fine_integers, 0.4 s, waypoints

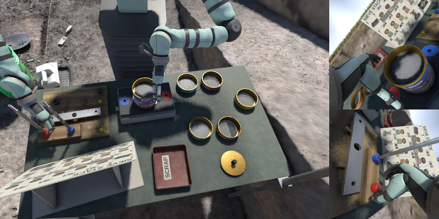R 557 -355 796, 28 -21 -93, 60 80 0, 55, tips 13 6 104, 17 74 105, 4 73 105. L 430 103 874, 0 -3 -100, -100 3 0, 81, tips 13 25 95, 18 -103 95, 4 -104 97. Base. Camera 900 89 1587, -46 6 -89, 4 100 4
55691,-35458,79552,8796,26509,-1639,5523,1253,551,10447,1749,7357,10501,358,7311,10520,42985,10313,87397,21748,-22436,326,8060,1263,2497,9455,1820,-10323,9492,364,-10360,9656,0,0,0

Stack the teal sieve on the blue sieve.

55682,-35392,79602,8795,26501,-1658,5518,1258,520,10447,1746,7378,10500,360,7256,10524,42450,19016,83072,21789,-22487,132,8060,1264,2560,9501,1720,-10323,9492,364,-10413,9657,-1,13,0
